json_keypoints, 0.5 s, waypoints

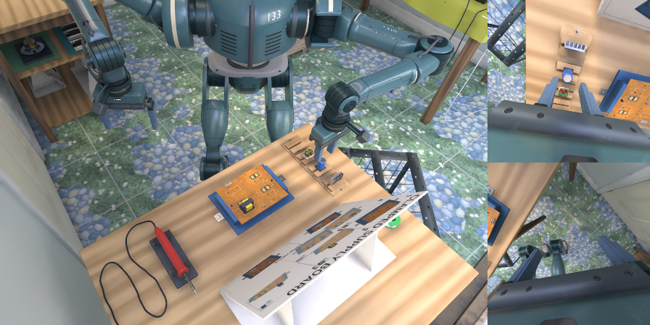R 396 -312 196, 0 0 -100, 0 -100 0, 110. L 396 213 85, 0 0 -100, 58 -81 0, 41. Base. Camera 1014 -29 852, -60 1 -80, 0 100 1
{"right": {"points": [395.6, -312.0, 316.3, 395.8, -246.9, 196.4, 395.6, -376.9, 196.3]}, "left": {"points": [395.6, 212.3, 204.6, 413.8, 188.0, 84.6, 378.2, 237.3, 84.6]}, "base": [0.0, 0.0, 0.000]}

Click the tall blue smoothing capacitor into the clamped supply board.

{"right": {"points": [395.7, -311.9, 316.3, 395.8, -246.9, 196.3, 395.7, -376.9, 196.3]}, "left": {"points": [393.9, 214.1, 153.1, 411.8, 190.0, 33.1, 376.3, 239.2, 33.2]}, "base": [-0.2, -0.1, 0.000]}
